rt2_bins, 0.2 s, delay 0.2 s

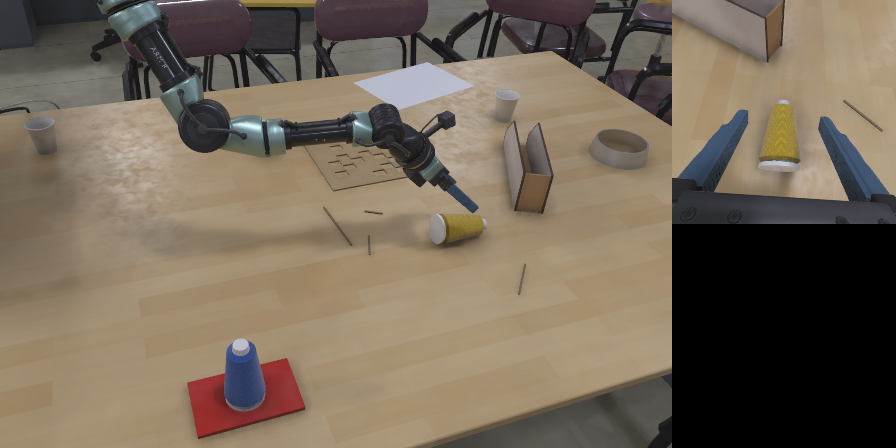R 634 -194 108, 71 0 -71, -1 -100 0, 80. Camera 60 -1050 784, 28 75 -60, 94 -33 3

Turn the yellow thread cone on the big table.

0 128 128 128 128 129 130 2
